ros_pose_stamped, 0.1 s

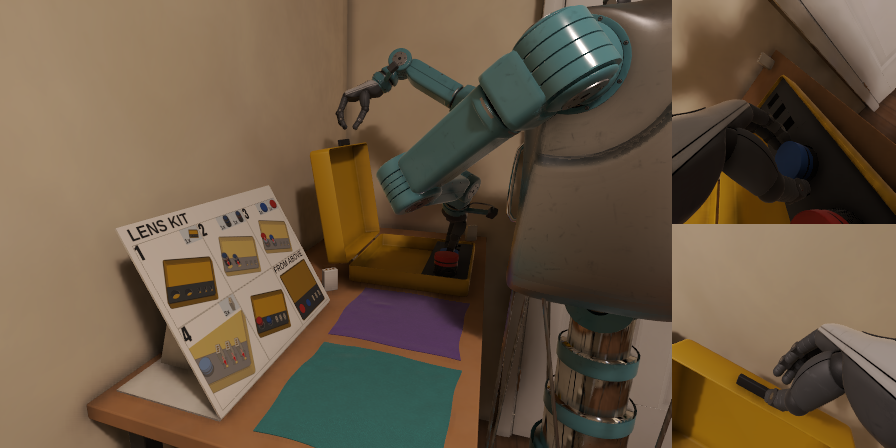R 684 -100 400, -3 36 -93, 92 38 11, 18, tips 15 30 124, 21 63 125, 4 63 126. L 385 -171 71, 15 8 -99, -41 91 1, 54, tips 15 -12 124, 22 -81 125, 3 -81 125. Base. Camera -108 814 407, 66 -71 -24, -73 -68 0
right_pose: {position: {x: 0.6840, y: -0.0996, z: 0.3997}, orientation: {x: -0.537, y: -0.823, z: -0.144, w: 0.114}}
right_gripper: {position: 0.0184}
right_thumb: {thumb_x: 0.0153, thumb_y: 0.0300, thumb_z: 0.1244}
right_index: {index_x: 0.0211, index_y: 0.0633, index_z: 0.1252}
right_middle: {middle_x: 0.0041, middle_y: 0.0634, middle_z: 0.1255}
left_pose: {position: {x: 0.3847, y: -0.1708, z: 0.0709}, orientation: {x: -0.207, y: 0.975, z: 0.024, w: 0.080}}
left_gripper: {position: 0.0542}
left_thumb: {thumb_x: 0.0148, thumb_y: -0.0119, thumb_z: 0.1244}
left_index: {index_x: 0.0219, index_y: -0.0811, index_z: 0.1254}
left_middle: {middle_x: 0.0034, middle_y: -0.0812, middle_z: 0.1252}
base: {forward: 0.0000, left: 0.0000, turn_left: 0.000}

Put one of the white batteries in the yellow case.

right_pose: {position: {x: 0.6838, y: -0.0996, z: 0.4000}, orientation: {x: -0.537, y: -0.823, z: -0.144, w: 0.114}}
right_thumb: {thumb_x: 0.0153, thumb_y: 0.0297, thumb_z: 0.1242}
right_index: {index_x: 0.0209, index_y: 0.0633, index_z: 0.1258}
right_middle: {middle_x: 0.0041, middle_y: 0.0633, middle_z: 0.1255}
left_pose: {position: {x: 0.3849, y: -0.1707, z: 0.0710}, orientation: {x: -0.207, y: 0.975, z: 0.024, w: 0.081}}
left_gripper: {position: 0.0584}
left_thumb: {thumb_x: 0.0153, thumb_y: -0.0100, thumb_z: 0.1244}
left_index: {index_x: 0.0209, index_y: -0.0826, index_z: 0.1254}
left_middle: {middle_x: 0.0034, middle_y: -0.0823, middle_z: 0.1252}
base: {forward: -0.0001, left: 0.0001, turn_left: 0.000}
